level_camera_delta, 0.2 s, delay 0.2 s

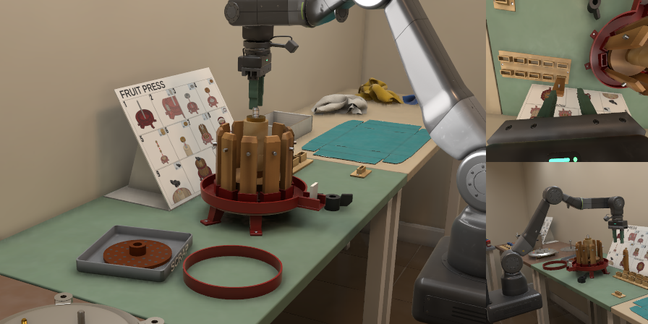R 39 327 1638, 0 100 0, -27 0 -96, 40. Base. Camera 542, 1 28 96, 100 -2 0

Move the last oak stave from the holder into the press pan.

R490524529500523500500 B500500500
